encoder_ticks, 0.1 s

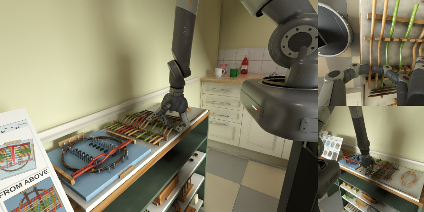R joints 22 34 -6 136 40 1 -44, 408 -204 46, 13 -13 -98, 91 -38 17, 6, tips 0 -16 158, 30 123 159, 0 13 160, -30 124 157. Torso joints 841. Base. Camera 309 518 390, 20 -93 -31, -98 -20 -4
2301,2430,1976,3599,2506,2054,1542,6,0,-16,158,30,123,159,0,13,160,-30,124,157,841,0,0,2048

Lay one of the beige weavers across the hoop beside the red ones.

2317,2438,1994,3598,2507,2039,1543,7,0,-16,158,30,125,156,0,13,160,-30,124,157,841,0,0,2048
